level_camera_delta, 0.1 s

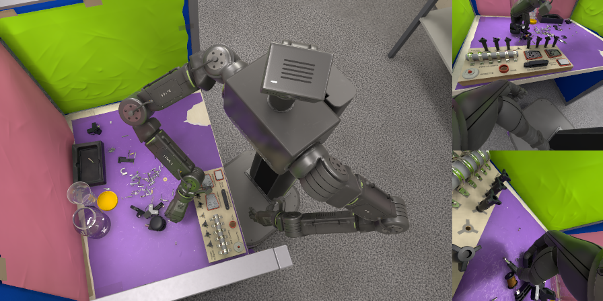R -137 1334 264, -35 93 8, -23 0 -97, 10, tips 13 23 104, 13 55 105, 5 37 62, -8 34 55, -18 33 50. L 191 1344 302, 8 73 68, 88 -38 30, 81, tips 13 10 103, 18 -89 104, 3 -90 105, -11 -90 102, -24 -88 86. Base. Camera 1385, 4 93 36, 100 -4 0

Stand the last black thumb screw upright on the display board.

R495530500500498498498t500503500i500497500m500499499r499500499l500499500 L500500500 B500500500
